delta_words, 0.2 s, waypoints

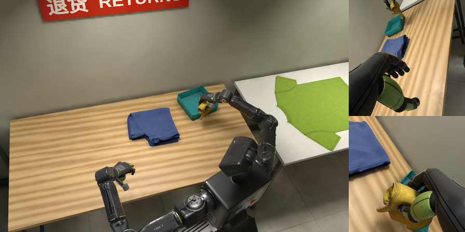R 298 1465 1311, -7 100 6, -73 -9 68, 21, tips 15 29 124, 21 65 126, 4 65 125, -13 60 122, -27 61 109. L -132 1411 757, 5 100 7, -56 9 -82, 59, tips 15 -10 125, 21 -84 125, 4 -84 125, -13 -85 121, -28 -87 110. Base. Camera 1673, 6 77 64, 100 -8 0

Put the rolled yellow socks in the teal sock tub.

R right 28 up 1 near 7 cw 2 close 3t501502500i500499499m500500500r500500500l500501500 L right 0 tipaway 0 open 1t500500500i500501500m500501500r500500500l500501500 B508495521
